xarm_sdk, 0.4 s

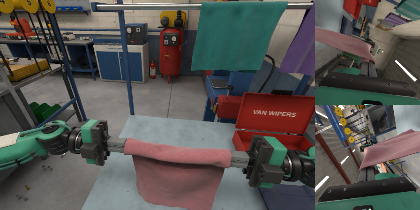R 385 -98 314, 0 100 -1, -18 -1 -98, 2. L 389 111 314, 0 -100 -2, 18 -2 98, 2. Base. Head 8 32. Camera 142 12 601, 84 12 -53, 14 -99 0
right.set_servo_cartesian([384.9, -98.1, 314.3, -90.7, 10.4, 0.1])
right.set_gripper_position(15)
left.set_servo_cartesian([388.7, 111.0, 314.3, 91.1, 10.1, 0.5])
left.set_gripper_position(15)
base.move(0.0, 0.0, 0.0)
head.move(8.0, 32.0)

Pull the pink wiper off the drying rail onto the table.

right.set_servo_cartesian([385.7, -102.0, 294.7, -92.4, 11.8, -0.2])
right.set_gripper_position(1)
left.set_servo_cartesian([389.2, 107.8, 293.9, 93.0, 11.4, 0.8])
left.set_gripper_position(3)
